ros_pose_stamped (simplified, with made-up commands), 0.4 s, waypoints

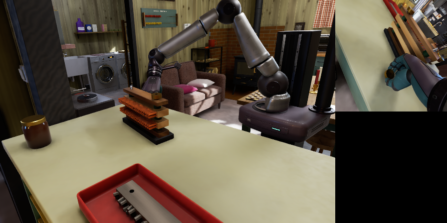R 450 -297 981, 0 0 -100, 74 67 0, 25, tips 15 28 123, 21 69 125, 4 67 124, -12 64 122, -28 66 109. Base. Camera 916 449 1294, -54 -77 -35, -81 59 -4
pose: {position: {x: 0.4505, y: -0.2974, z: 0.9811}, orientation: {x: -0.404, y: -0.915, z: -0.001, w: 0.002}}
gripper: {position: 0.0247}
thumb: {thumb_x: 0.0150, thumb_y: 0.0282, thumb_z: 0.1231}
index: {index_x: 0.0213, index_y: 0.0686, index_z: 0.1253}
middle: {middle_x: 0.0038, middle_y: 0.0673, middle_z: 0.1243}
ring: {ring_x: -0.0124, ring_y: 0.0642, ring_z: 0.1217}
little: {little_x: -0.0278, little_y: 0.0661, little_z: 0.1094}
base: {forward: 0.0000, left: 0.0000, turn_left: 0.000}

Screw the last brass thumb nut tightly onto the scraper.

pose: {position: {x: 0.4596, y: -0.2966, z: 1.0724}, orientation: {x: -0.404, y: -0.915, z: -0.001, w: 0.002}}
gripper: {position: 0.0100}
thumb: {thumb_x: 0.0169, thumb_y: 0.0429, thumb_z: 0.1191}
index: {index_x: 0.0202, index_y: 0.0570, index_z: 0.1222}
middle: {middle_x: 0.0038, middle_y: 0.0643, middle_z: 0.1233}
ring: {ring_x: -0.0124, ring_y: 0.0629, ring_z: 0.1216}
little: {little_x: -0.0277, little_y: 0.0660, little_z: 0.1094}
base: {forward: -0.0001, left: -0.0001, turn_left: -0.001}
